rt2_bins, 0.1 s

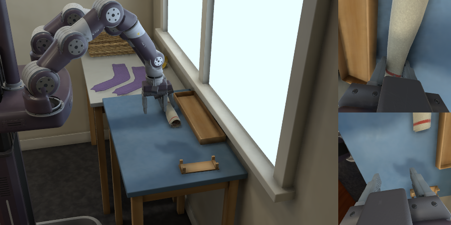R 477 -50 155, 1 0 -100, 100 1 1, 70. L 587 190 25, 29 0 -96, -96 0 -29, 39. Base. Camera 199 -1507 989, 20 84 -50, 98 -22 1

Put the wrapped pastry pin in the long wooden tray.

0 128 128 128 128 128 128 64 129 127 134 128 125 128 255 128 128 128
